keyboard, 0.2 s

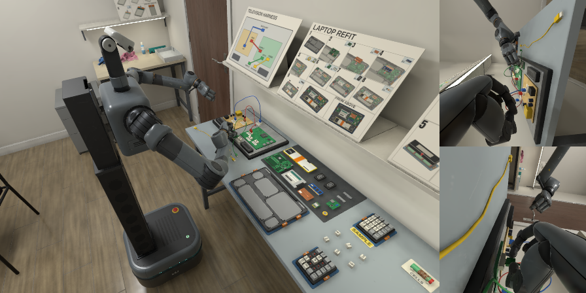R 36 828 1190, 72 47 51, -47 -21 86, 1, tips 16 33 108, 25 56 109, 6 45 63, -14 43 56. L -75 763 1471, 77 64 4, -21 19 96, 0, tips 15 -44 107, 24 -49 108, 6 -44 70, -13 -41 62. Base. Camera 877, -4 62 78, 100 6 0

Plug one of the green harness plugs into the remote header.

R> f6 x1 L> thumb 0 1 0 index 1 0 0 middle 0 0 -1
